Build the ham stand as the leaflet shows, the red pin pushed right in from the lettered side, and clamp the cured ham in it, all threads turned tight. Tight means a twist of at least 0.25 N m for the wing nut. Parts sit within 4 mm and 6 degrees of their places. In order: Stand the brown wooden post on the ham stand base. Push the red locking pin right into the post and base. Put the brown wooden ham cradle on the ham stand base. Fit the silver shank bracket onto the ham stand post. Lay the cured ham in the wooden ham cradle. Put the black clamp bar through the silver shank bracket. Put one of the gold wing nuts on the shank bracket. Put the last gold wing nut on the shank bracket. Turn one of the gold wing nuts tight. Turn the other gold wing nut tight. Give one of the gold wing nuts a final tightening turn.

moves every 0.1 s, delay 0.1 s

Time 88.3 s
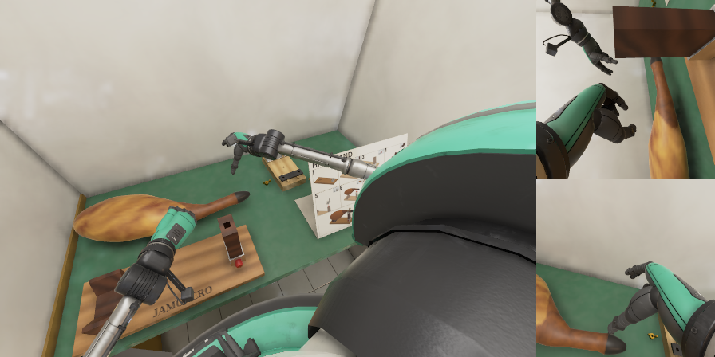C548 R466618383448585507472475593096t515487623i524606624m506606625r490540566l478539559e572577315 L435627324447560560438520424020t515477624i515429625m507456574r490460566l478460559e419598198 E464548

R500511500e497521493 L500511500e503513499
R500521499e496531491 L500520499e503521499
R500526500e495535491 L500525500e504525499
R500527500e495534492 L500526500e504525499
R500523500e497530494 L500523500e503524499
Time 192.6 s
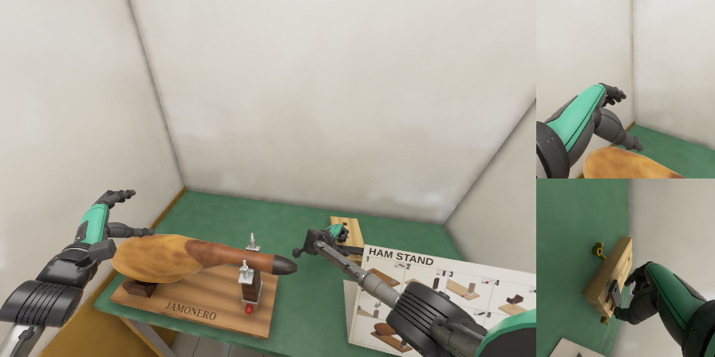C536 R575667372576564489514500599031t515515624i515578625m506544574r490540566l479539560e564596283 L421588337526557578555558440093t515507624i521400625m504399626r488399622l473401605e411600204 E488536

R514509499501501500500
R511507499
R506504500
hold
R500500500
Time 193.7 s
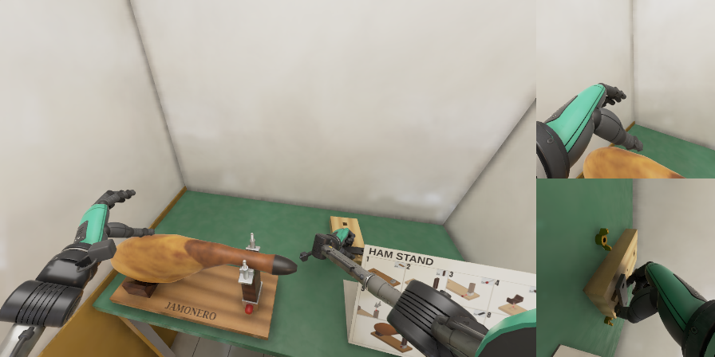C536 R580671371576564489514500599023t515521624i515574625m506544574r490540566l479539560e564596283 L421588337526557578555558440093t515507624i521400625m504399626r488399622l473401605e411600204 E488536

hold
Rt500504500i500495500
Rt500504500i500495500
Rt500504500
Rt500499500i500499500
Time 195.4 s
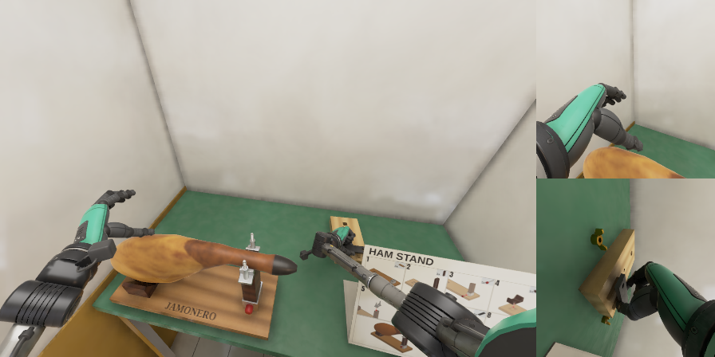C536 R580667372576564489514500599013t515527624i515566625m507544565r491540558l479540553e569596282 L421588337526557578555558440093t515507624i521400625m504399626r488399622l473401605e411600204 E488536

R492461509497496498500m500501498r499501499l500501499
R485459515495494496500
R476459520494490495500
R468461521492487494500r500502499l500501499
R464460517492485495500
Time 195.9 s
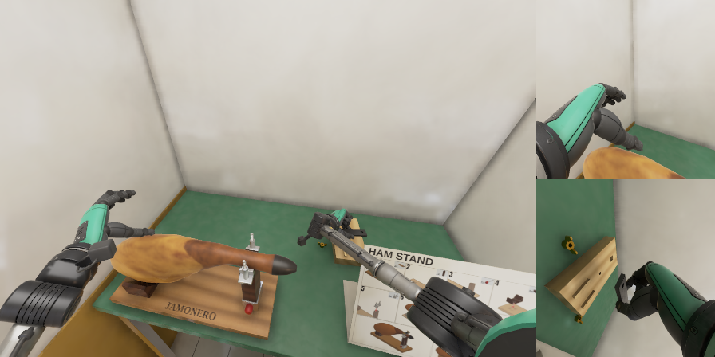C536 R572647378580559494502506600013t515527624i515566625m507545563r490541557l478541551e571592286 L421588337526557578555558440093t515507624i521400625m504399626r488399622l473401605e411600204 E488536

R461460510493484498500
R460461500494483501500
R459462492494483502500
R459464486494483503500
R458465482495482504500e509498499
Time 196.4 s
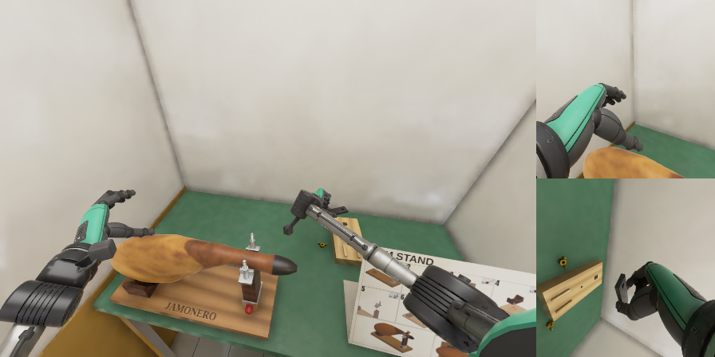C536 R552627380581558512473518595013t515527624i515566625m507545563r490543556l478542551e573590287 L421588337526557578555558440093t515507624i521400625m504399626r488399622l473401605e411600204 E488536

R458467479497482504500e510498498
R459469475498482504500
R460471473498481504500
R461473471499481504500
R462474469500481505500
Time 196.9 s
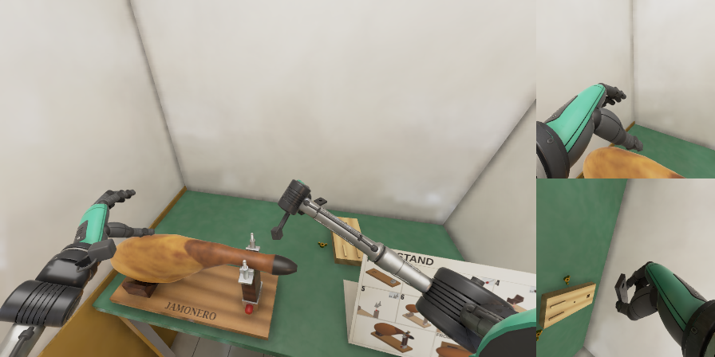C536 R530611369569564535442520579013t515527624i515566625m507545563r490543556l478542551e577590285 L421588337526557578555558440093t515507624i521400625m504399626r488399622l473401605e411600204 E488536

R462476467500481505500
R463478465501481505500
R463480464502481505500
R464481463502481505500
R465481462503481505500
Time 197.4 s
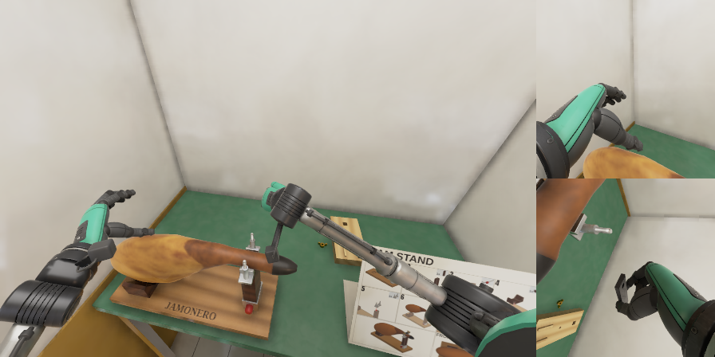C536 R510600353548567557417513554013t515527624i515566625m507545563r490543556l478542551e579591282 L421588337526557578555558440093t515507624i521400625m504399626r488399622l473401605e411600204 E488536

R466483460503481506500
R467485460504482506500
R469491461504483505500
R473499466504485504500
R481511476503489503500
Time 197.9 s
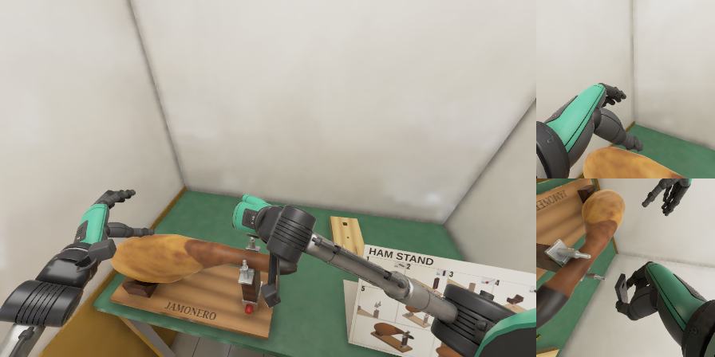C536 R492593333521566573403503525013t515527624i515566625m507545563r490543556l478542551e580593279 L421588337526557578555558440093t515507624i521400625m504399626r488399622l473401605e411600204 E488536

R490520487502494502500
R496523495
R499518499
R500510500
hold
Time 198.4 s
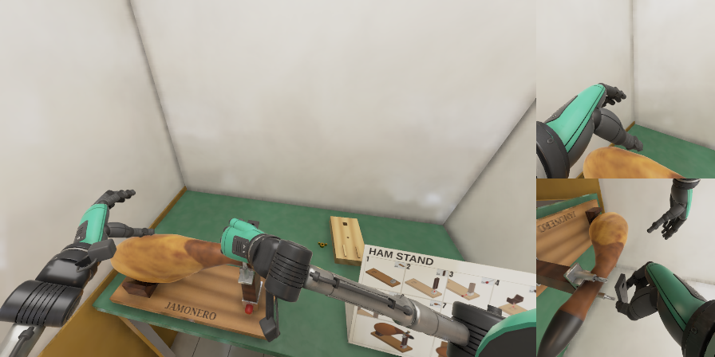C536 R487602328514564575402500518013t515527624i515566625m507545563r490543556l478542551e582595274 L421588337526557578555558440093t515507624i521400625m504399626r488399622l473401605e410600204 E488536

hold
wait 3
R501499500
hold
hold
hold
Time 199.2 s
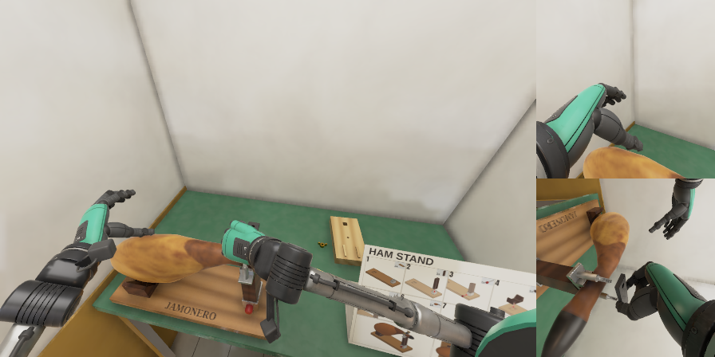C536 R488602328514564575402500518013t515527624i515566625m507545563r490543556l478542551e583595274 L421588337526557578555558440093t515507624i521400625m504399626r488399622l473401605e411600204 E488536

R500501499500499500500
R500502498t501525491
R499504497500499499500
R499504497500499499500
R499505497500499499500
R500505498
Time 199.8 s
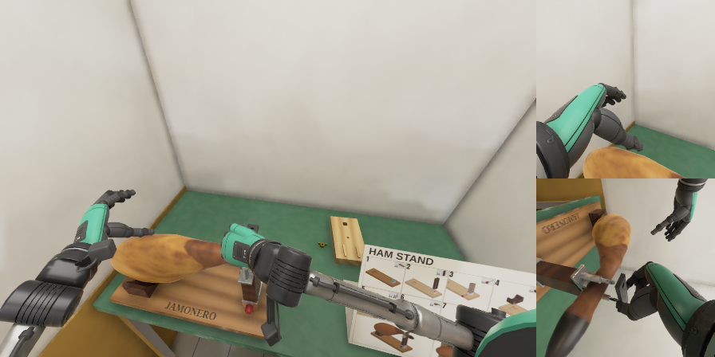C536 R487604327513564576401501516013t515527624i515566625m507545563r490543556l478542551e583595273 L421588337526557578555558440093t515507624i521400625m504399626r488399622l473401605e411600204 E488536

R500505499500499500500
R500505499
R500505499
R500505499
R500505500
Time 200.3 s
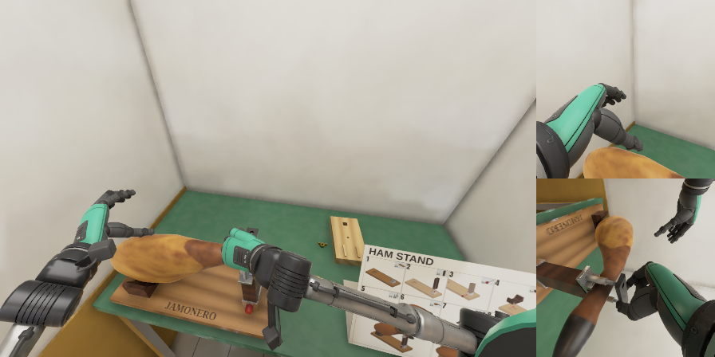C536 R487607327512564576401501515013t515527624i515566625m507545563r490543556l478542551e584595272 L421588337526557578555558440093t515507624i521400625m504399626r488399622l473401605e411600204 E488536

R500505500
R500505500
R500505499
R500505500
R500505500
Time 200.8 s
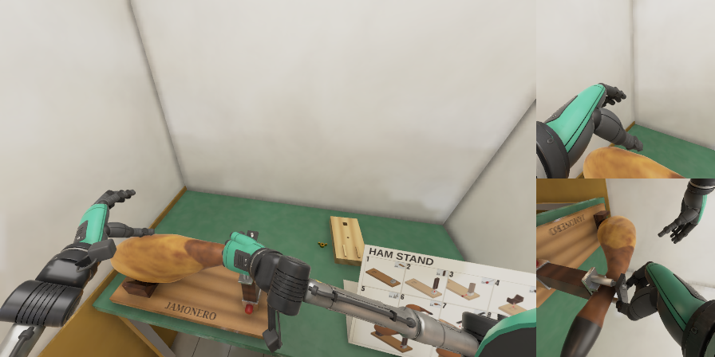C536 R487610327512564576401501515013t515527624i515566625m507545563r490543556l478542551e585595271 L421588337526557578555558440093t515507624i521400625m504399626r488399622l473401605e411600204 E488536

R500504500
R500503499
hold
hold
hold
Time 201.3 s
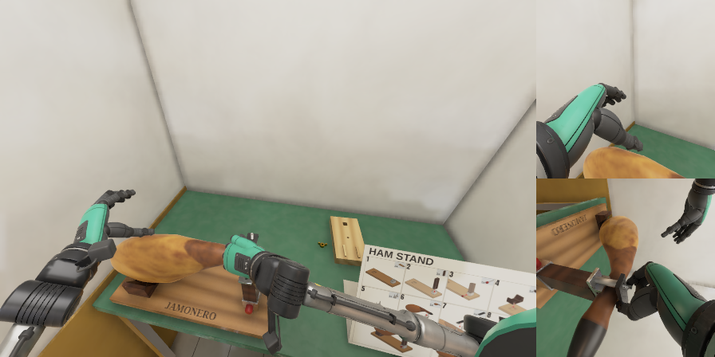C536 R487612327512564576401501515014t515527624i515566625m507545563r490543556l478542551e585595271 L421588337526557578555558440093t515507624i521400625m504399626r488399622l473401605e411600204 E488536

R500500500t500514496i502486496
Rt500501500i500499500
Rt500499500i500501500
Rt500499500i500502500
Rt500499500i500502500
Rt500498500i500502500
Rt500493500i500507500m500499504r500499502l500499501
Rt500493500i500507500m500500506r500498506l501498505
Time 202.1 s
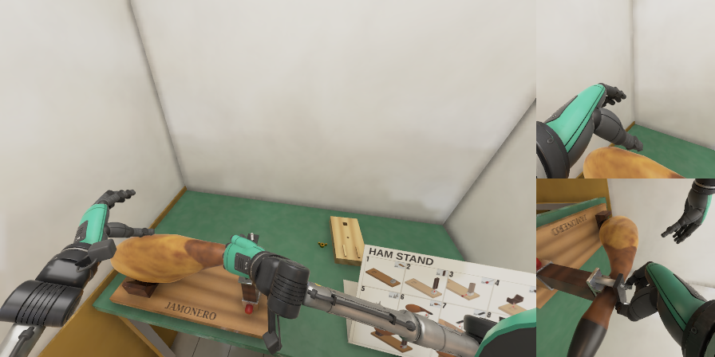C536 R487612327512564576401501515020t515523624i514571625m507545564r490543556l478542551e585596271 L421588337526557578555558440093t515507624i521400625m504399626r488399622l473401605e411600204 E488536

Rt500496500i501507500m500500506r500499505l500498504
Ri501504500m500500506r500499503l501498504
Ri501503500m500499505r500500502l500499505
Rr500500502
Ri501501500m500500502r500500502
